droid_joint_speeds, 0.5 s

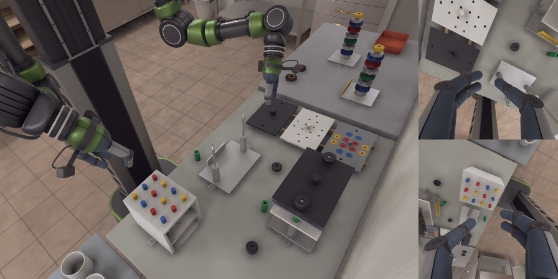R joints 17 -3 130 37 -98 157, 428 -234 358, -7 25 -97, -90 -44 -5, 43, tips 0 -31 145, 12 29 146, -12 29 146. L joints 18 9 95 41 -98 102, 524 283 235, 1 0 -100, 37 -93 0, 21, tips 0 20 146, 12 -19 147, -12 -19 147. Torso joints 811. Base. Camera 853 -355 800, -48 48 -73, 77 63 -9

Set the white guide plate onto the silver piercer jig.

[0.04, -0.01, 0.01, 0.03, -0.01, -0.02, 0.66, 0.000, 0.000, 0.000, 0.000, 0.000, 0.000, 0.000, 0.000, 0.000, -0.02, -0.02, 0.05, -0.01, 0.00, 0.02, 0.83, 0.000, 0.000, 0.000, 0.000, 0.000, 0.000, 0.000, 0.000, 0.000, 0.000, 0.151, 0.217, -0.002]
